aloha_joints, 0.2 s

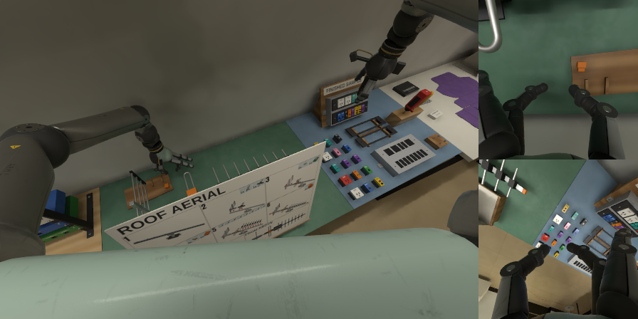R joints 113 40 -129 54 -81 28 130, 631 -478 415, 0 0 -100, 86 -51 0, 27, tips 0 -23 145, 23 93 137, 0 21 146, -23 102 129. L joints 71 33 -106 58 -66 10 40, 543 293 95, -18 -10 -98, -23 97 -6, 33, tips 0 26 145, 23 -102 129, 0 -25 147, -23 -101 131. Torso joints 937. Base. Camera 126 -5 848, 52 -4 -86, -7 -100 0
[1.246, 0.573, -1.853, 1.021, -1.147, 0.167, 0.701, 0.26, 0.000, 0.026, 0.145, 0.023, -0.102, 0.129, 0.000, -0.025, 0.147, -0.023, -0.101, 0.131, 1.972, 0.699, -2.258, 0.937, -1.409, 0.487, 2.275, 0.21, 0.000, -0.023, 0.145, 0.023, 0.093, 0.137, 0.000, 0.021, 0.146, -0.023, 0.102, 0.129, 0.937, 0.000, 0.000, 0.000]

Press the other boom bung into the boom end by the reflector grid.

[1.204, 0.674, -1.834, 1.090, -1.116, 0.148, 0.713, 0.27, 0.000, 0.027, 0.145, 0.023, -0.102, 0.129, 0.000, -0.025, 0.147, -0.023, -0.103, 0.129, 1.969, 0.695, -2.260, 0.930, -1.408, 0.490, 2.272, 0.21, 0.000, -0.023, 0.145, 0.023, 0.097, 0.133, 0.000, 0.021, 0.147, -0.023, 0.102, 0.129, 0.937, 0.000, 0.000, 0.000]
